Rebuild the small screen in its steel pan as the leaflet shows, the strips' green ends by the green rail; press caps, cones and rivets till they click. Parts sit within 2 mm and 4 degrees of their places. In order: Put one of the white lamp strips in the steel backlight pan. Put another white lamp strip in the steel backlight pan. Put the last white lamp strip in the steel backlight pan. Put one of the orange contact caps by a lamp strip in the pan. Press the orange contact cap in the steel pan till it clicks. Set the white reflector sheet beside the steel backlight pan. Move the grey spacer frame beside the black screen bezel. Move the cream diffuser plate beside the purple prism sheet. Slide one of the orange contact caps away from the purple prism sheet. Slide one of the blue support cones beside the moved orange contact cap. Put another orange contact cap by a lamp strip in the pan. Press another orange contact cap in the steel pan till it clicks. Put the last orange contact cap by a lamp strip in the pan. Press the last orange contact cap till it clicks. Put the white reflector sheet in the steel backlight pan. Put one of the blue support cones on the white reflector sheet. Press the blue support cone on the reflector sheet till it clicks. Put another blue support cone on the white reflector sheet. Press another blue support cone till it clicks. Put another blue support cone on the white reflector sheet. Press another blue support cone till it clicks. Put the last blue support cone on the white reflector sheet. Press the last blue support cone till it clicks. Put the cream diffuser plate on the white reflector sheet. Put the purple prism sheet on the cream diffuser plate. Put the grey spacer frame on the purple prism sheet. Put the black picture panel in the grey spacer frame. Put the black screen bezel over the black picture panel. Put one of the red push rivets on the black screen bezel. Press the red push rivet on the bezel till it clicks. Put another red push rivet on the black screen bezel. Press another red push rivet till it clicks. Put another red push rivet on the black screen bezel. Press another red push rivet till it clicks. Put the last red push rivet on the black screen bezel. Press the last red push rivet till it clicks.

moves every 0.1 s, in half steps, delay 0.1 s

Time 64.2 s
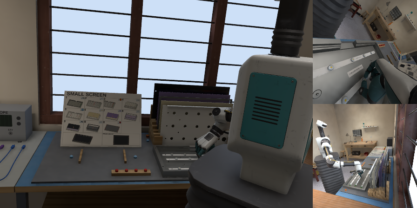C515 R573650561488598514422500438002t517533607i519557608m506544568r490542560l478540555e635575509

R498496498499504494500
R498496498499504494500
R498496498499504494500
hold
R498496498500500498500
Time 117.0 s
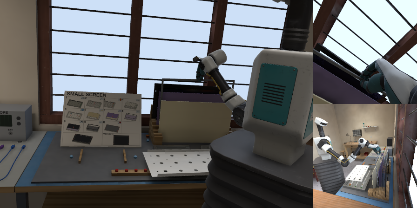C515 R568557627493592538484461591000t515539624i524553626m506555625r490541557l478541552e610580540

R500378498482500498500
R500376498482500498500
R500380498484500497500
R502390498484500497500
R502400498486500497500
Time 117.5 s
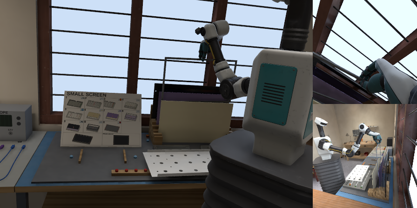C515 R568528627496597524483475595000t514539624i524552626m506555624r490542556l478542551e594555550

R502412498488500497500
R500432502492500498500
R497452514494500499500
R496474526
R495488532
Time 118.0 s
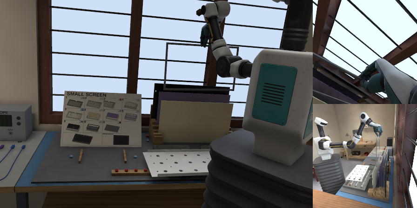C515 R568511629497599515483485597000t514539624i524552625m506555624r490542556l478542551e587531552

R495496534
R495496534
R495496534
R493496533
R493496531
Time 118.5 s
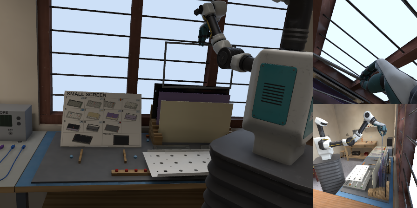C515 R567511639498599515482485597000t514539624i524552625m506555624r490542556l478542551e587522552

R493496531
R496496526
R497496516
R499496506
hold
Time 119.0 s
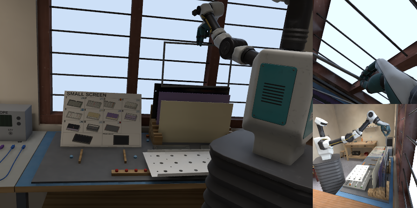C515 R565511646497599515483485597000t514539624i524552625m506555624r490542556l478542551e588511552

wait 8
R501496494
hold
hold
R501494494502502500500
R501494494502504500500
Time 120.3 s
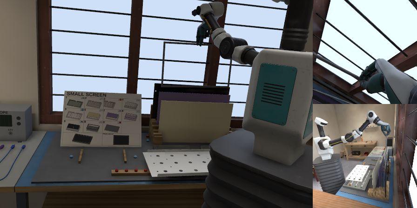C515 R565511647497599515483484597000t514539624i524552625m506555624r490542556l478542551e588511551

R499496494502506500500
R499496496504506501500
R499496496504506501500
R499494496504506501500
R499496494504506501500
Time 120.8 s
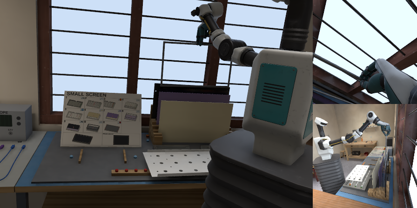C515 R565511647497598518487482598000t514539624i524552625m506555624r490542556l478542551e587513551

R499496494504506501500
R499496494502506498500t503515494i498494497m500496498r499501499
R501494496502504498500
R501496496502502500500
R501496496
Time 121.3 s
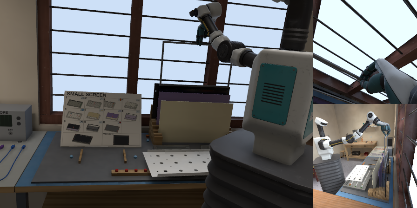C515 R565511647499598520492480598000t514539624i524552625m506555624r490543556l478542551e586515551

hold
hold
hold
hold
hold
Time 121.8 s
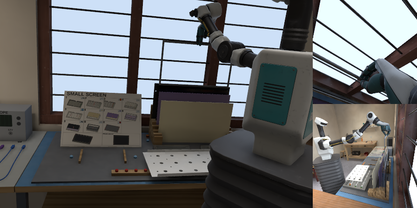C515 R565511647498598521492479598000t514539624i524553625m506555624r489543556l478542551e586515551

R499498485
R497504479
R497518479
R499532487
R502552492
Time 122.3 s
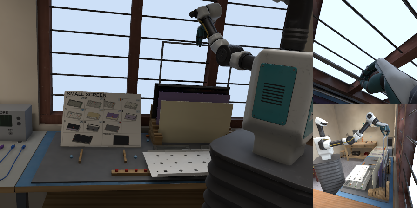C515 R564513645498598521492479597000t514539624i524553625m506555624r489543556l478542551e585520551

R501568496500502500500
R501586496
R501596496
R501602496
R501602496
